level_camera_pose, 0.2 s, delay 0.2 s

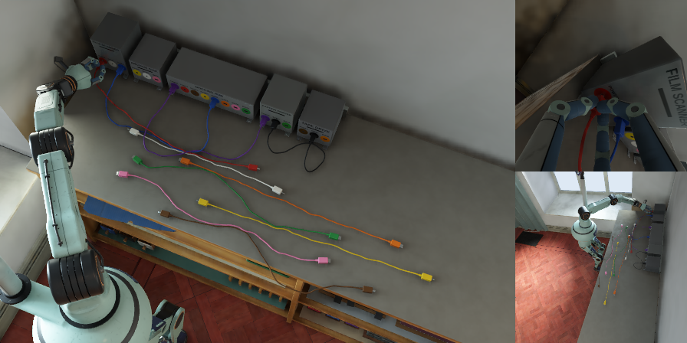R -575 1636 1213, 39 43 81, 87 -45 -18, 5, tips 0 -13 146, 1 1 140, -13 11 147. Base. Camera 2512, 0 90 43, 100 0 0
R356909553539543581587455482005t500500500i500500500m500500500 B500500500

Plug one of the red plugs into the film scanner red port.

R357909555539543581587455482020t499527482i483490485m533476470
